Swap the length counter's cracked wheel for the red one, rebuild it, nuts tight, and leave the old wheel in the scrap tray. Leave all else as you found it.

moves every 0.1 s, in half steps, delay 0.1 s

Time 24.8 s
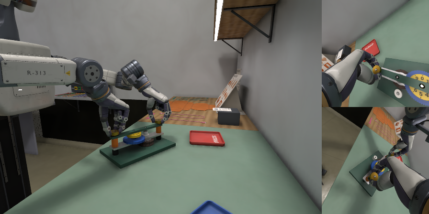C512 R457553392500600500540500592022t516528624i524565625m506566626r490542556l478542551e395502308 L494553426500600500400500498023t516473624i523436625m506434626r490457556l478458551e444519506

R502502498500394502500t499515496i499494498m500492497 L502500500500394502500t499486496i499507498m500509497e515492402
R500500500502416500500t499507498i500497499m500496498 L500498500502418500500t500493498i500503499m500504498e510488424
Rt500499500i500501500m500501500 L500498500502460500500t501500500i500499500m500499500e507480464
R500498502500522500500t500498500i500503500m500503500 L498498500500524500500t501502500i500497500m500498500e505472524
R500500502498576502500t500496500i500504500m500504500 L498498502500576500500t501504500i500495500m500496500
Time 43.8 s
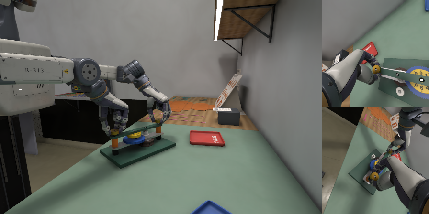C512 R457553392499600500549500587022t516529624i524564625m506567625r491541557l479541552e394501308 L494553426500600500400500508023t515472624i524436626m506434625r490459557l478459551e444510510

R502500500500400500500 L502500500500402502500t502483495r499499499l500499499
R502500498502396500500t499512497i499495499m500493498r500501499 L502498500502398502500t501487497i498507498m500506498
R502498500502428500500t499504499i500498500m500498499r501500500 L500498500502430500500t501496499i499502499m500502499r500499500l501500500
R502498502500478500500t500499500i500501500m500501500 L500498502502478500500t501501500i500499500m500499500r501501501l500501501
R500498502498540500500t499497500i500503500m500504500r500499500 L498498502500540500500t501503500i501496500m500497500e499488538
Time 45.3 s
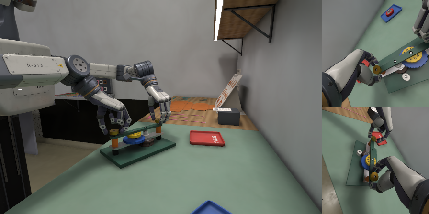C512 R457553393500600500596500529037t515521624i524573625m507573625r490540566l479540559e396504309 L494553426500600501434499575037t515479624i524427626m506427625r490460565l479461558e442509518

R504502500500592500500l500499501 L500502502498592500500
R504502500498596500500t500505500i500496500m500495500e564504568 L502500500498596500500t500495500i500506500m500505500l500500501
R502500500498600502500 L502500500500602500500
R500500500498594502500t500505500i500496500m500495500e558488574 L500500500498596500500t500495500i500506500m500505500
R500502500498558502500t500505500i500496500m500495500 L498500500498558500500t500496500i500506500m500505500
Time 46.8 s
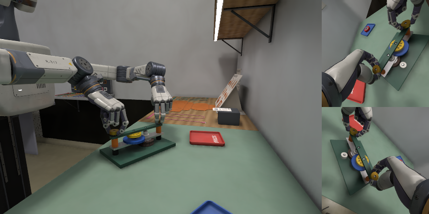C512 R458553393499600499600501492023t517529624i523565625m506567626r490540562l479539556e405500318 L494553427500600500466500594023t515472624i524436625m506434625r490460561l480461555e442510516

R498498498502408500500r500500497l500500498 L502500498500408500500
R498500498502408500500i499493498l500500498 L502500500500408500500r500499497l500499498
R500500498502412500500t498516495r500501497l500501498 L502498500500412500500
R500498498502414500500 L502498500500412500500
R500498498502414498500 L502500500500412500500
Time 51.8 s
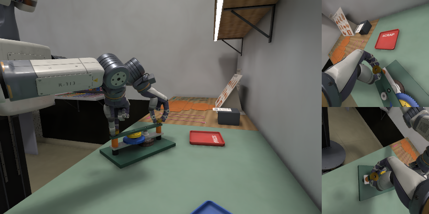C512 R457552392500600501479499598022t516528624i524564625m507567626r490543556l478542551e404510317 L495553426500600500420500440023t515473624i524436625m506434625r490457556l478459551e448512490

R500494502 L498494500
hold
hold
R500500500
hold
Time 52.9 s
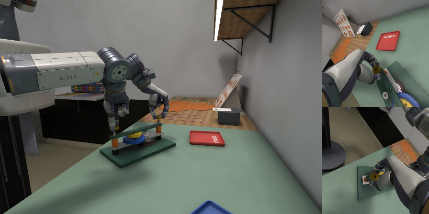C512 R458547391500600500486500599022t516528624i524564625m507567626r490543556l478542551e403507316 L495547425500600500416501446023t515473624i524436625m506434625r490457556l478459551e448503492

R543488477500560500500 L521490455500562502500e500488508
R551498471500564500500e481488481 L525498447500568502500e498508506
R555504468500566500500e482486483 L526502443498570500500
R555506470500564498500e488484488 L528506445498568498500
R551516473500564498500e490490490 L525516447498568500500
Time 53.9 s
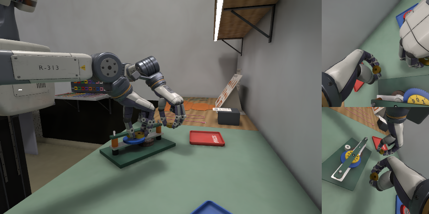C512 R482553379499600500583500556022t516528624i524564625m507567626r490543556l478542551e400503312 L506553401500600500418500557023t515473624i524436625m506434625r490457556l478459551e448509488

R524556487498566500500t499517495i499492498m499490496 L511556476500570500500
R516558492498564500500e519518519 L508558484500566500500
R510556496500562500500e521522523 L506556490498566500500
R506550498500560498500e521520523 L504550494498562500500
R502544500500554500500 L502542496500558498500
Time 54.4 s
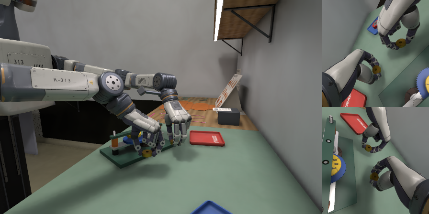C512 R487565376500600500600500509022t515528624i524563626m506567626r490543556l478542551e403506316 L509565397499600500459499591023t515473624i524436625m506434625r490457556l478459551e447517480

R500534500500538500500 L500534498500542498500
R500524500500518500500 L498526500
R500516500 L498518502
R500512500 L500510502
L500506500
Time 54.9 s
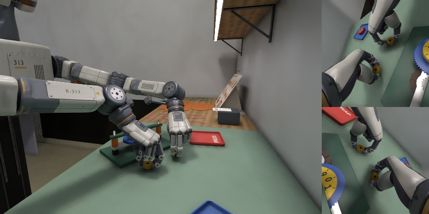C512 R487574376500600500598500482022t514528624i524563626m506567626r490543556l478542551e406511320 L509574396500600500487500599023t515473624i524436625m506434625r490457556l478459551e445520470

R498506500t501515496i499493498m500491496 L500504498t502485496i499506499
R500502500t500507498i500497499m500496498 Lt501493499i499503500m500504499
R500500500t500499500i500501500m500501500 Lt500501500i500499500m500499500
Rt500497500i500503500m500503500 Lt500503500i500498500m500497500
Rt500496500i500505500m500504500 L500498500t500504500i500496500m500495500
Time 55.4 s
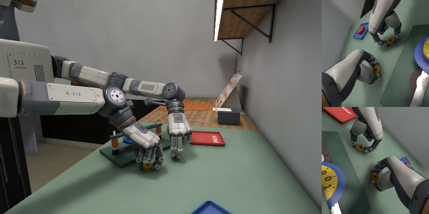C512 R487575376500600500598500482024t514527624i525564626m506568626r490543556l478542551e406511320 L509575396500600500487500599025t515474625i524435626m506434626r490457556l478459551e444520469

Rt500490500i499512500m500509500r500498502l500499501 Lt500508500i500490500m500491500r500501502l500501502
Rt500493500i499510500m500507500r500498506l500499503 Li500492500m500493500r500502506l501502505
Rm500504500r500500505 Lt500504500r500502504l500501504
Ri500501500r500499504l501499506 Lr500503504
R500498500r500500502l500500503 L500498500m501500500r500502504l500500502
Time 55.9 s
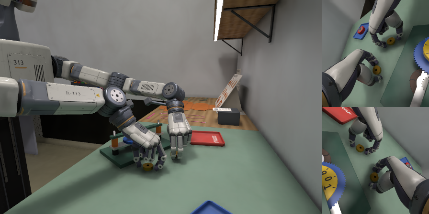C512 R487575376500600500598500482043t514518624i523575626m506576626r490541560l478541554e406511320 L509575396500600500487500599042t515482625i524426626m506424626r490459560l478460555e444520469

R500492500t501500500r500500502l500500503 L500492500
R500484500r500500502l500500502 L500484500
R500476500r500499503 L500476500r500500502l500500502
R498462500500506500500t500502500i500498500m501498499r500499503l501499502 L500462502500496500500t500497500i500501500m500501500r500499502l501500503
R494436502502516500500t500507499i500496499m500496499r500500501l501499500 L498438506500484502500t500492499i500504499m500504499r500499501l501500501
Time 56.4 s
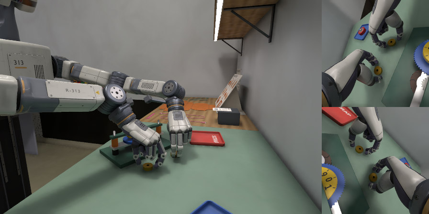C512 R487572376500600500598500482043t515518624i524575626m506576626r490540564l478540558e406510320 L509572396500600500487500599042t515482625i524425626m507424626r490461564l478461557e445519470

R484414510502528500500t500502500i500498500m500498500r500500501l501499501e508460504 L493416518500474502500t500497500i500502500m500502500r500499501l501500501e516466568
R467406521502534500500t500507499i500496499m500496499r500501499l500500499e510452508 L483406534500468502500t500492499i500505500m500505499r500500499l500500499e514460590
R447410533502536498500t500501500i500499500m500499500r500500501l500500501e512456512 L472410557498464502500t500502500i500500501m500501500r500500501l500500501e511460610
R427430544502536498500t500507499i500496499m500496499r500500499l500500499e514468514 L460430575498462504500t500502500
R415454552502536500500t500497501i500501501m500500501r500500501l500500501e517478524 L454454589498464504500i500499500r500500501
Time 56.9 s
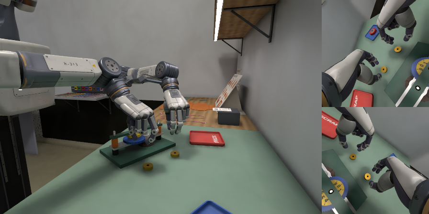C512 R481552379501600502592500460032t515524624i524571625m506572625r490540565l479539559e408501321 L506552402499600500465500594031t515475624i524430626m507429625r490460566l479461559e448511488

R409476555502534500500e523492529 L451478593498466504500
R415494550502532500500e523498529 L454494585498468504500
R437508538502530500500i500501500 L466506561498470504500
R461516523502524500500e517482524 L481512535498478504500
R482516508e508474514 L492514514
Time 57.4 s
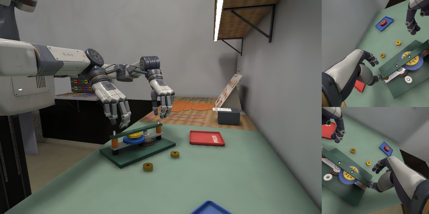C512 R461546391504600503576499435035t515522625i524572626m506572626r490540566l479539560e413499327 L495546424497600497439501579035t515478624i524429626m507428625r490460567l479461560e443508516

R496508502e502476504 L498510504
R500504500500500502500e500492500
Re500496500
hold
hold
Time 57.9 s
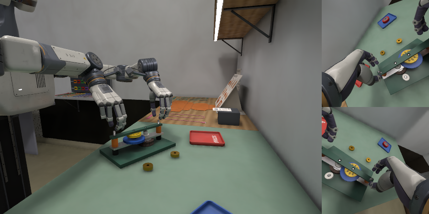C512 R459548393504600504572500431035t515522625i524572626m506572626r490540566l479539560e414495329 L494548426496600497435500576035t515478624i524429626m507428625r490460567l479461560e442509518

hold
hold
R500512500 L500512500
R500526500t500506500i500494500m500494500 L500524500t500495500i500506500m500504500
R500536500 L500536500
R500536500t500506500i500494500m500494500 L502536500t500495500i500506500m500505500
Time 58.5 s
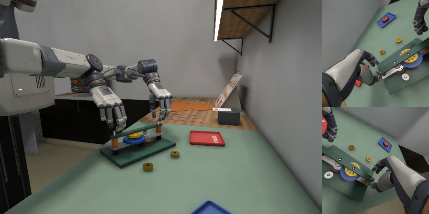C512 R459551393504600504573500431030t515524625i524569626m506569626r490540566l479539560e414497329 L494551425496600497435500576031t515476624i524431626m507430625r490460567l479461560e441511518

R500530500t500505500i500494500m500494500 L500532500t500496500i500506500m500505500
R500522500t500505500i500494500m500494500 L500522500t500496500i500506500m500505500
R500512500t500505500i500494500m500494500 Lt500496500i500506500m500505500
Rt500500499i500498500 L500504500t500501500i500502500m500505500
Rt500506498i499497499m500497498r500500499l500500499 Lm500505500
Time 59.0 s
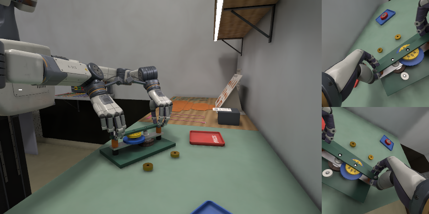C512 R459557393504600504572500431017t515529625i524562626m506561626r490540566l479539560e414500329 L494557425496600497435500576019t515471624i524438626m507437625r490460567l479461560e441514518

Rt501512496i499495498m500496497r500500497l500500497 Lm500505500
Rt501517495i499493497m500495497l501500497 Lm500505500
Rr500500497 Lt500494499i499504499m500501499r500500499
Rm500494498r500500497l501501497 Lt501488497i499507498m499503498r500500497l500500498
R500494500 L500496500t501483495i499509497m499505496
R500484500r500500497 L500484500t501485496m499506497r500500497l501500497
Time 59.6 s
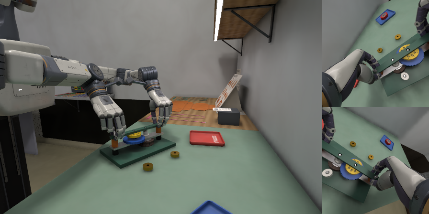C512 R459557392504600504572500431015t515531624i524561625m507561625r490540562l479539556e414500329 L494557425496600497435500576017t515472624i524440626m507441625r490460566l479460559e441514518

R500468500t501514496m499493497r500500497l500500498e498478498 L500468500r500500497
R500452500e498466498 L500452500r500500497l501499498
R510448490r500501497l500500498 L510448490r500500497l500500498
R527456469 L527456469
R549476447 L547476447t501485496r500500497l500500498
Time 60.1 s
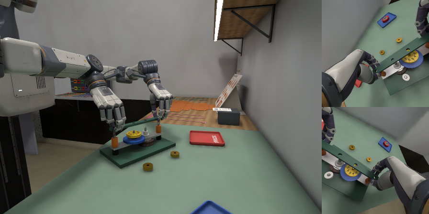C512 R459549392504600504573500431015t515531624i524561625m506561625r491540558l479540553e414495329 L495549425496600496435500576016t515471624i524441626m506441625r490460561l479460556e442510517

R566496430r499501499l500501499 L564496430
R570518424 L570518426e523494399
R568538428 L568538428r500499498l500499498
R556558440r500502499l500501499 L556558440500498498500
R543580455e496534492 L543582455
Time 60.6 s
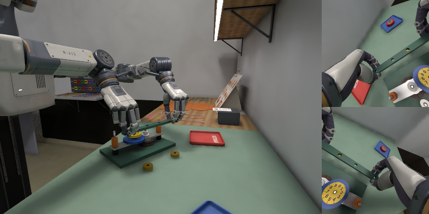C512 R476551374503600504572500431015t515531624i524561625m506561625r490542556l478541551e408497321 L511550407495600497435500576016t515471624i524440626m506441625r490460558l479459553e448510490

R527588471 L529588469r499499499l500499499
R516584484 L516588484
R506564494 L506568494
R500540500 L502544500i498509497r500498499
R498522502 L500522500
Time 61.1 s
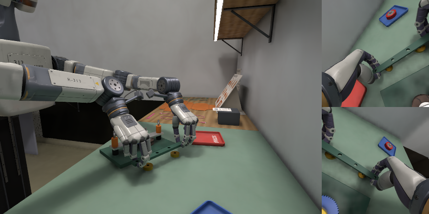C512 R481569369503600504573500431015t515531624i524561625m506561625r490543556l478542551e408505321 L516569402496600497435500576016t515471624i524440626m506441625r490459556l478458551e447518482

R500512500 L500512500
R500508500 L500510502
R500506500 L500506502
Rt501507498i499496499m500497499 Lt500493498i499504499m500503499
Rt500501500i500500501m500499500 Lt499500500i500501500m500501500
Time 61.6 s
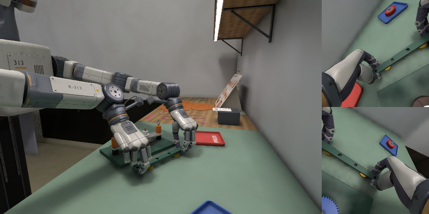C512 R481573369504600504573500431015t515531624i524561625m506561625r490543556l478542551e408507322 L516573402496600497435500576016t515471624i524441626m506441625r490457556l478458551e446520481

R500498500t500498500i500502500m500502500 Lt500502500i500498500m500498500
Rt500496500i500504500m500504500 Lt500504500i500496500m500496500
Rt500491500i500510499m500511500r500499502l500499501 Lt500508500i500487500m500488500r500501502l500501501
Rm500510500r500496504l501497503 Lt500508500r500503503l501502505
Rt500496500i500506500r500499505l500499504 Lt500503500i500493499r500502506l500501503
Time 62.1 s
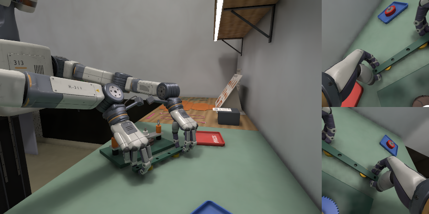C512 R481573369504600504572500431029t515524624i524568625m506568626r490543557l478541551e408507322 L516573402496600497435500576030t515478624i524432626m506433625r490458557l478459552e446520481

Rm500502500r500499503l500499503 Lr500501504l501502504
Rr500501505l500499506 Lt500498500l501502503
R500498500 L500496498r500500502
R500492500 L500490500r500500502l500500502
R500484500r500500502 L500482500r500500502
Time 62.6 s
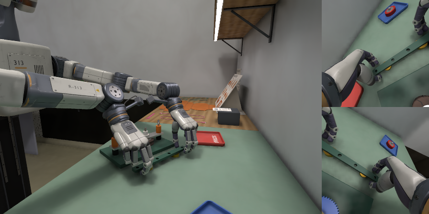C512 R481572369504600504572500431036t515522624i524572625m506572625r490541564l478539559e408507322 L516572402496600497435500576035t515479624i524428625m506429625r490460562l479462557e446520481

R500474500 L500476500r500500502l500500501
R498458502500494500500i500499500m500499500r500499501e496470492 L498458500500506500500t500497500m500501500r500500503l500500501
R494434506498484502500r500499501 L494434504500516500500t501492499i499502500m500503499r500500501l500499500e506468510
R482416516498476502500 L484416516502524498500t500499500i500500501m501500500r500500501l500499501e507456530
R469408533498472502500 L469410533502528498500t500502500m500499500r500500501
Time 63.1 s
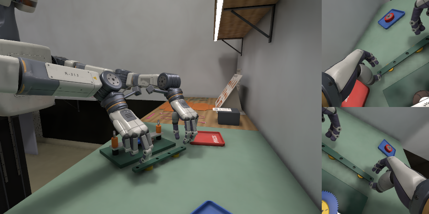C512 R480559370503600504579500438035t515522624i524571625m506571625r490540566l478539559e407499319 L515559403497600497442500582029t516474624i523429625m506430625r490460565l478461559e448513484

R451424549496470502500 L453422553502530498500
R438442566496470502500 L440440568502530498500
R430466574496472502500 L432466578502530498500
R428482574498472502500 L430486578502528498500
R438498564498474502500 L440500568500526498500
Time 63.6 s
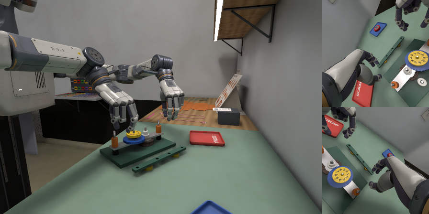C512 R466546384501600501591499458035t515522624i524571625m506571625r490540566l478539559e406493319 L502546418499600500463500593034t515477624i524428626m506429625r490460566l478461560e447510502

R457510545498478502500e508498510 L457510547500524500500
R475516525498484502500e504500504 L477516527500518500500
R490514508500492502500 L492514508
L498508500
L500504500
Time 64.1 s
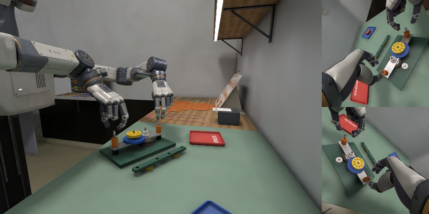C512 R458548392500600500596500471035t515522624i524571625m506571625r490540566l478539559e407493320 L494548426501600499477501597034t515477624i524428626m506429625r490460566l478461560e443513514

R502500500
hold
hold
hold
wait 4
R500516498 L500516500
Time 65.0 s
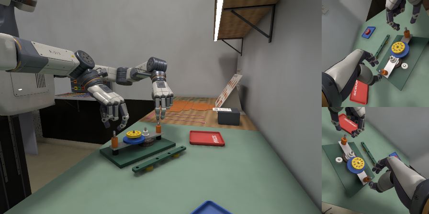C512 R458548392500600500596500471035t515522624i524571625m506571625r490540566l478539559e407493320 L494548426500600500476500597034t515477624i524428626m506429625r490460566l478461560e443513514

R500534498t500505500i500495500m500495500 L498534500t500496500i500507499m500504500
R500548498 L500550500
R500552500i500495500m500495500 L500552500t500496500m500504500
R500546500t500504500i500495500m500495500 L500546500t500496500i500504500m500504500e498514500
R500534500t500504500i500495500m500495500e502512502 L500532500i500504500m500504500
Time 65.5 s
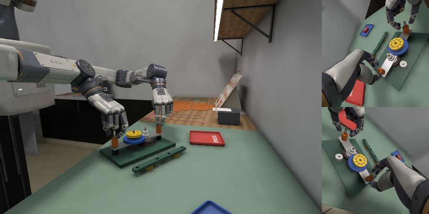C512 R458557392500600500596500471025t515526624i524566625m506567625r490540566l478539559e407498320 L494557426500600500476500597026t515474624i524435625m506432625r490460566l478461560e442517515

R500516500t500504500i500495500m500495500 L500516500t500497500m500504500
Rt500504500i500494500m500494500 Lt500496500i500504500m500504500
Rt500499500i500494500m500495500 Li500504500m500504500
R500500500i500499500m500497500 Lt500501500i500504500m500504500
Rt500507499i499498499m500498499 Li499500500m500504500
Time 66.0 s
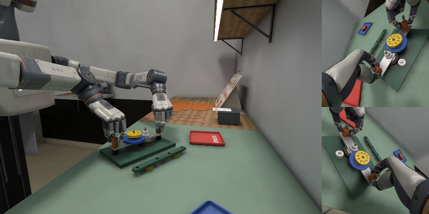C512 R458561392500600500596500471016t515529625i524560626m506559626r490540566l478539559e408499321 L494561426500600500476500597017t515470625i524440625m506438625r490460566l478461560e441519515

Rt501514497i499496498m500497498r500500497l501501498 Lt500495499i499501500m500501500
Rt501518495i498494498m500495497l501501497 Lt501488497i499503499m500501499r500500498l501500498
Rt501515495i498493497r500500497 Lt501486497i499505499m500502499r500500497
Rt501515495i498491497m499492496r500500497l501500498 Lt501489497i499505498m500503498l501500497
R500494500m499492497r500500497l501500498 L500496500i499506498m500504498r500500497
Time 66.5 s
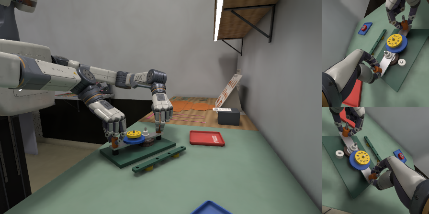C512 R458561392500600500596500471013t515531624i524560626m506559625r490540563l479540557e408500321 L494561426500600500476500597015t515469624i523440626m506439625r490460565l479460558e441519515

R500486500r500500497l500500498 L500486498r500500497l501500498
R500472500 L500470500t501489497r500500497l500500498
R500456500t502515496r500500497l500500498 L500454500m500504498r500500497l500500498
R500442500 L500442500t501488497i499506498m500505498r500500497l500500498
R500436500l500501498 L500436498l500499498
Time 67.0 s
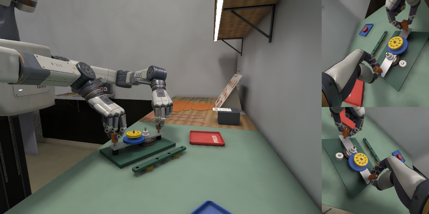C512 R458556392500600500596500471013t515531624i524559625m506558625r491540559l479540554e407497320 L494556426500600499476501597014t515469624i524441625m506440625r490460560l479460555e442516515

R498442486r499501498e486464486 L512442502r500499497l500499498
R493456462 L532454509t501487496i499507498l500499498
R486478436 L554480516
R482502416r500502499l500501499 L571506520r499499499l500499499
R480528413 L577534522
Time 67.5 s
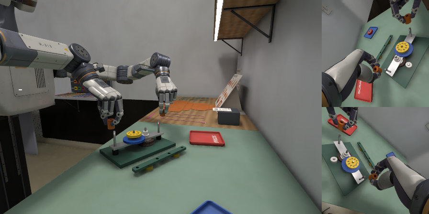C512 R457543385500600500596500471013t515531624i524559625m506558625r490541557l478541552e402491315 L500543428500600500476501597014t515468624i524441625m506440625r491459557l479459552e444511512

R482552420 L565558518t502487496i498508497m500506497r499498499
R486572438e447532461 L548578515
R491588456e463534475 L532588511m500506498e503528474
R493588474 L518584505t502486496
R496582486 L508576504
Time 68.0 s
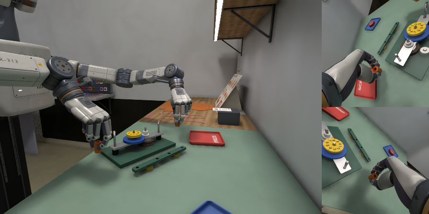C512 R453557368500600500596500471013t515531624i524559625m506558625r490543556l478542551e387498303 L515558432500600500476500597013t515468624i524441625m506440625r490457556l478458551e445516503

R498564494 L504558502
R500540500 L502536502
R500522500 L500520500
R500512500 L500512500
R500508500 L500508498
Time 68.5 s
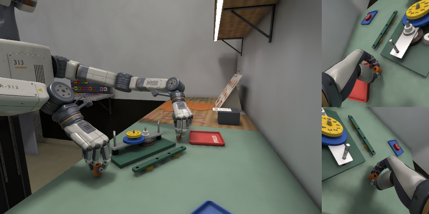C512 R452572366500600500596500471013t515531624i524559625m506558625r490543556l478542551e386505302 L516571433500600500476500597013t515468624i524441625m506440625r490457556l478458551e445521501

L500506500
R500502500t500508498i499496499m500497499 Lt501493499i499504499m500503499
Rt501500500i500499500m500499500 Lt500499500i500500501m500501500
Rt500498500i500502500m500502500 Lt500502500i500498500m500498500
Rt500496500i500504500m500504500 L500500500t500504500i500496500m500496500
